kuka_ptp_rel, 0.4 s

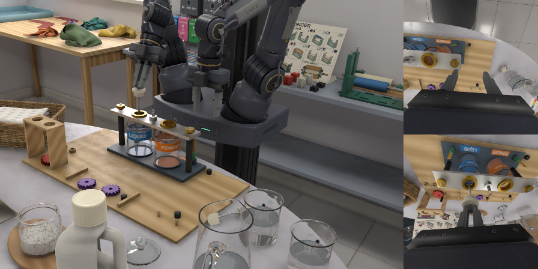R joints -43 7 -4 126 -46 40 58, 379 -63 989, 49 9 -87, -19 98 0, 9. L joints -18 10 -8 111 -20 64 20, 381 198 971, 0 0 -100, 1 100 0, 58. Torso joints 461. Base. Camera 1292 821 1385, -75 -52 -41, -59 81 5

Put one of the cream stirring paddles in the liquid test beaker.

R: PTP_REL {A1 -3.35, A2 6.49, A3 -6.96, A4 4.77, A5 -11.11, A6 -9.76, A7 11.90}
R: GRIP(0.4)
L: PTP_REL {A1 -0.02, A2 -0.03, A3 0.00, A4 0.08, A5 -0.02, A6 -0.05, A7 0.05}
